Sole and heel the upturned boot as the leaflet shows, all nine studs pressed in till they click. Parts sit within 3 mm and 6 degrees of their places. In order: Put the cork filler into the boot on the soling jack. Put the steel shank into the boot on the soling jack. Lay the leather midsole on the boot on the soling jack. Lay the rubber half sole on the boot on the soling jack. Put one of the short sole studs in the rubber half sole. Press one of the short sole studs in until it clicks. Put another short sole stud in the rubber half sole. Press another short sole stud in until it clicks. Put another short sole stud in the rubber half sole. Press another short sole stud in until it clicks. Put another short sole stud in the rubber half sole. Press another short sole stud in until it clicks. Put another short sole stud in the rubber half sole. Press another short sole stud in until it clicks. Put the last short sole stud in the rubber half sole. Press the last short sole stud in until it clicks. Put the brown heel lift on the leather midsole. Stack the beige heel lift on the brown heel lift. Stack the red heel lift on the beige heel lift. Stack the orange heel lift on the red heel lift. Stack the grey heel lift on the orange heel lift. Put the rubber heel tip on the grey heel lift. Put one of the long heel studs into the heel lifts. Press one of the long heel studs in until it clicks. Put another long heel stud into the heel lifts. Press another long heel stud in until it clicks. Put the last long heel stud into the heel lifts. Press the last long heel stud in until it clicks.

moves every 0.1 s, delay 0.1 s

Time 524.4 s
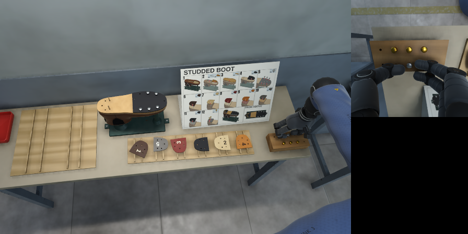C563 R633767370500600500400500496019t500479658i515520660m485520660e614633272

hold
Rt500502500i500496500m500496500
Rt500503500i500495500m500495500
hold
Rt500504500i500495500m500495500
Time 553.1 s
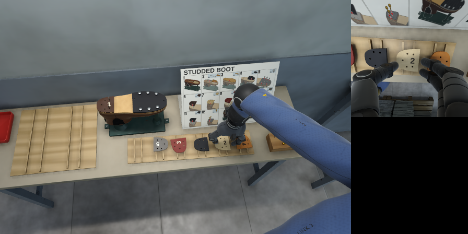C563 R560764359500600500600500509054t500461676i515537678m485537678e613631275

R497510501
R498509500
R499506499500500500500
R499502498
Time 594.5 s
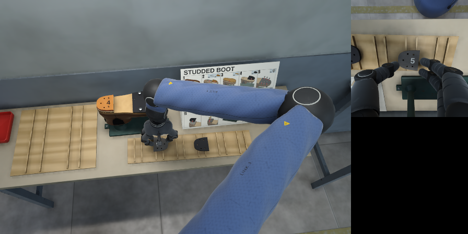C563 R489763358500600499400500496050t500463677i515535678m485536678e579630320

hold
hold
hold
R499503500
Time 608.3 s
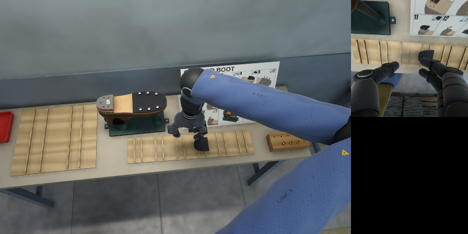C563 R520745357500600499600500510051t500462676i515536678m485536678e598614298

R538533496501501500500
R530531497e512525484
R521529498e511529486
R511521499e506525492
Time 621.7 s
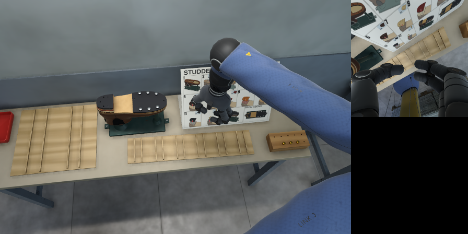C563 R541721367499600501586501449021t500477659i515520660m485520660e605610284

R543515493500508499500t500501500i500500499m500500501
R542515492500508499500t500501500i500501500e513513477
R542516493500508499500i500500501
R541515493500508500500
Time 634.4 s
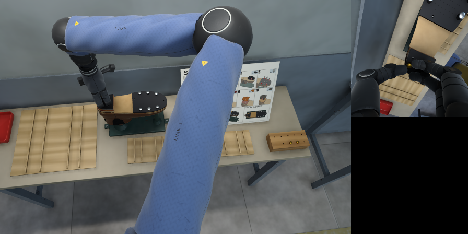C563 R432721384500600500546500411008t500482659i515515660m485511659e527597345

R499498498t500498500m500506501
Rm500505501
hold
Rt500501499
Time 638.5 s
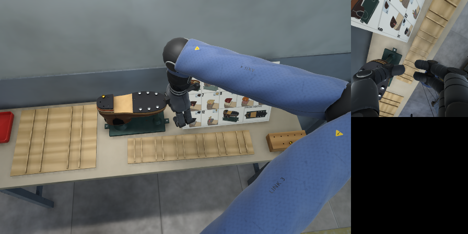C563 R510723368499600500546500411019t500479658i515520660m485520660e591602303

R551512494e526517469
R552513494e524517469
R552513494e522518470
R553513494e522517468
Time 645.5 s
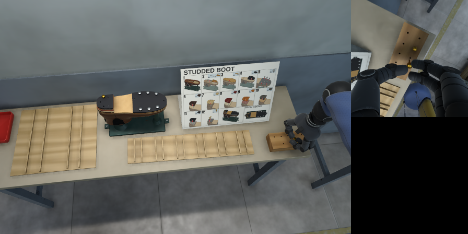C563 R631755358500600500546500411003t500485659i515513661m485508659e620633255

R464488500
R453485501
R448484501
R445483502
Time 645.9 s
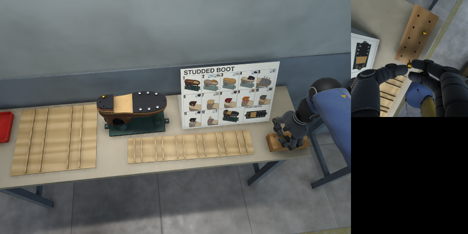C563 R613750359500600501546500411003t500485659i515513661m485508659e620633254

R445484501
R444483501
R445483501
R445483502
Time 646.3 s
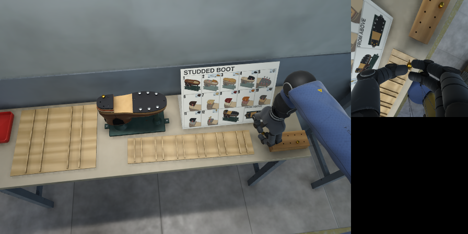C563 R592744359501600501546500411003t500485659i515513661m485508659e620632256

R445483502
R444482502
R445483501i500495497
R444483502e488480527
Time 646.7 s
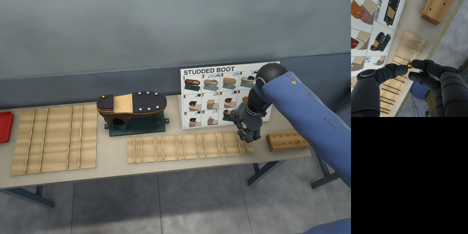C563 R570737360501600500546500411003t500485659i515513661m485508659e617630264

R444483502
R439478502
R435475502
R442483501e481478534
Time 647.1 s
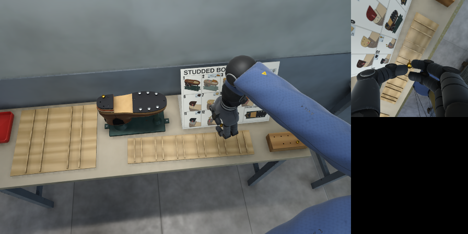C563 R547731361501600500546500411003t500485659i515513661m485508659e612624275

R445484502e480476533
R445482502e479481533
R444484501e476478533
R444483502e472473534
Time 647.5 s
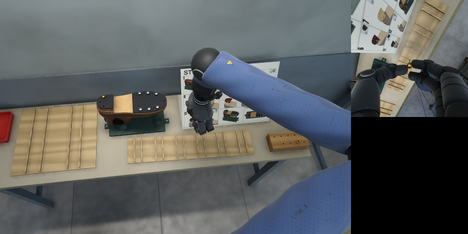C563 R524724361501600500546500411003t500485659i515513661m485508659e603615290

R445482503e471476533
R445484504e470483533
R444485505e469486533
R445485506500500501500e466485532
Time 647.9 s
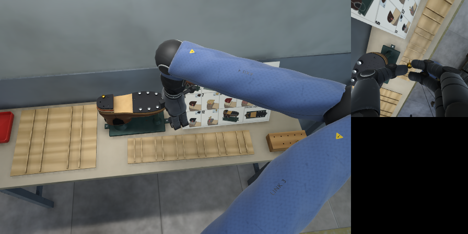C563 R501718363501600500546500411003t500485659i515513661m485508659e589604305

R444485508e460474531
R444485509e457474530
R445485510e459482528
R446487511e460490527
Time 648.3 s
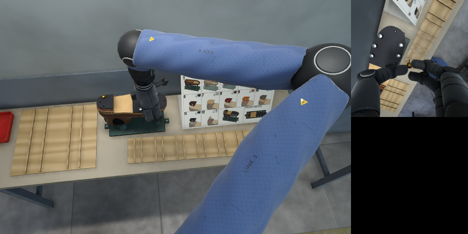C563 R477713367501600500546500411003t500485659i515513661m485508659e571594319

R446487512e458493527
R446488513e457493525
R446488513e456493523
R445487513e455494522
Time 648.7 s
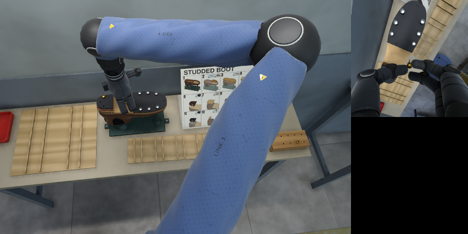C563 R455708372501600500546499411003t500485659i515513661m485508659e552589331

R447489512e456497520
R453496511e461500517
R461503509
R478508505
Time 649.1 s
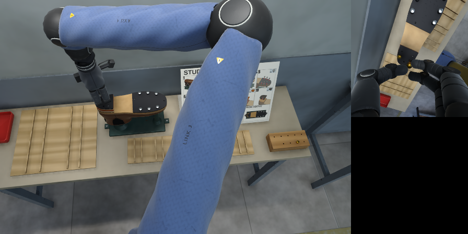C563 R434705377501600500546499411003t500485659i515513661m485508659e532586339

R491510501t500502499i500494496
R499506499
R500501498
hold
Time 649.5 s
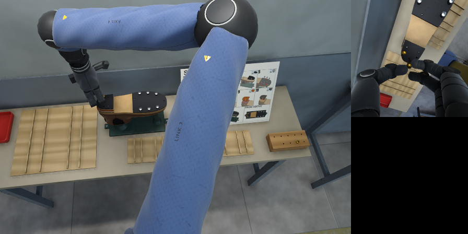C563 R430709379500600500546500411003t500485659i515512661m485508659e527588342

hold
hold
hold
hold
R500500499
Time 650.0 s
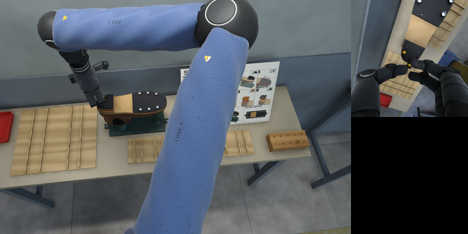C563 R430709378500600500546500411003t500485659i515512660m485508659e527588342

hold
R499499499
hold
hold
R498501498
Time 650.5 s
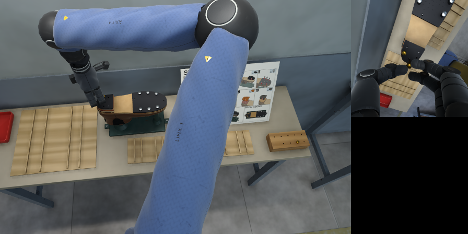C563 R430709379500600500546500411003t500485659i515512660m485508659e527589342

R497504498
R497505498
R497505498
R498505498
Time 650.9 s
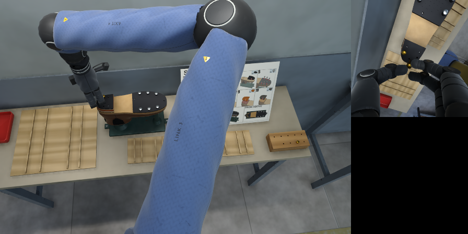C563 R429711378500600500546500411003t500485659i515512660m485508659e526590343

R498504498
hold
R499502499
hold
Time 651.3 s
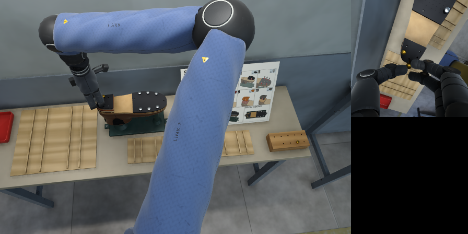C563 R429712378500600500546500411003t500484659i515512659m485508659e526591343

hold
R500498499
R501495500i500496499
R501493500
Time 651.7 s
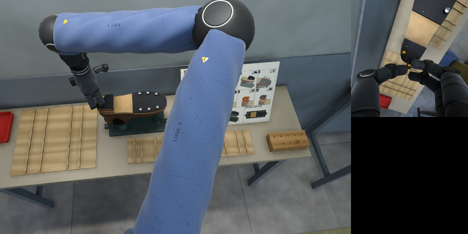C563 R429712378500600500546500411003t500484659i515512659m485508659e526591343

R500491500
hold
hold
hold
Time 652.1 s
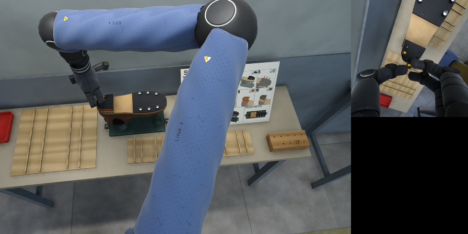C563 R430710379500600500546500411003t500485659i515512660m485508659e527589343

hold
R501502498t500503499
R502505498
R502506498
R500505499i500495498
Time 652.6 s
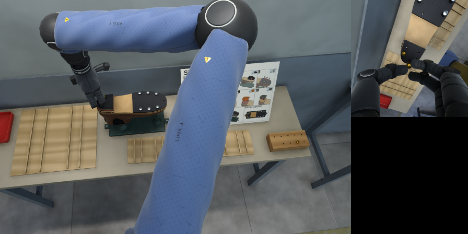C563 R430711379500600500546500411002t500485659i515512660m485508659e527590343

R499503499
hold
hold
hold
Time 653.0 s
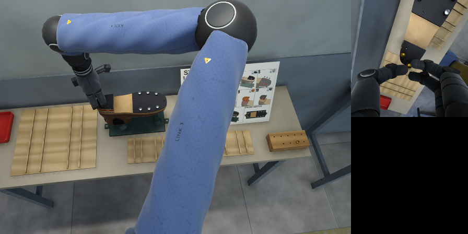C563 R430713378500600500546500411002t500485659i515512660m485508659e527591343

R499502499
R498507499
R498512500e497506503
R498514500
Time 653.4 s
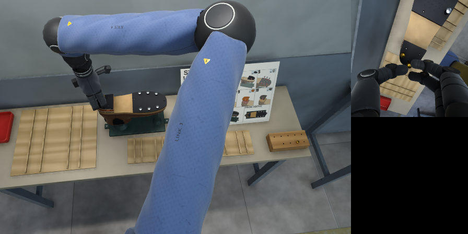C563 R430715379500600500546500411002t500485659i515512660m485508659e527592344

R498513499
R498511498
R499506499
hold
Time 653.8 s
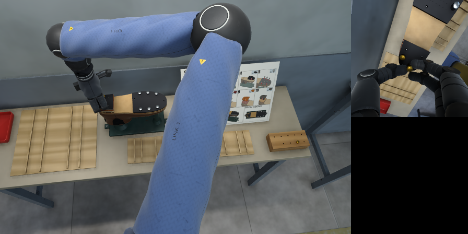C563 R430721379500600500546500411000t500486658i515510660m485508659e526595345

Rt500503499i500499500m500499500
R498498498
hold
Ri500499500m500499500
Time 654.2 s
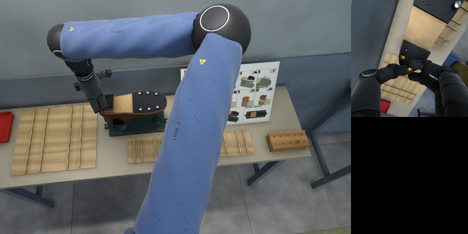C563 R430721379500600500546500411000t500489658i515508659m485507659e526595345

Ri500498499m500499500
hold
Rm500499500
Ri500499500
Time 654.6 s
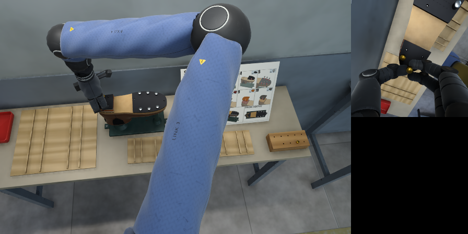C563 R430721379500600500546500411000t500489658i515508659m485506659e526595345

hold
hold
R498499499
R497499500
hold
